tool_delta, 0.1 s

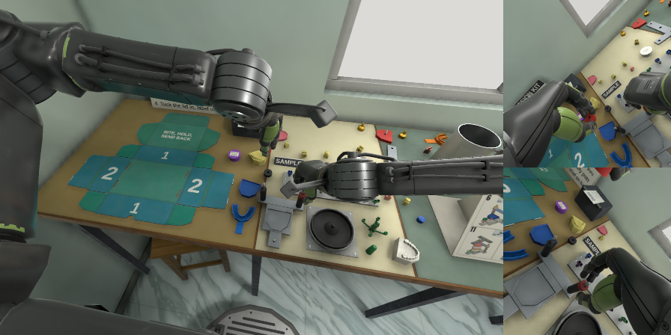R 133 485 313, 1 100 0, -19 0 98, 24, tips 14 27 124, 24 67 126, 6 66 125, -10 41 58, -22 40 53. L 34 337 336, 0 100 1, -33 1 -95, 10, tips 14 -34 124, 23 -58 126, 6 -60 125, -10 -43 56, -22 -42 51. Base. Camera 561, 0 77 64, 100 0 0

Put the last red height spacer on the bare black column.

R500500498500500500501t501500500i500501500m500501500r500500504l500500504 L500500500500500500490t501488496i498507498m501505498r500500500l500500500 B500500500
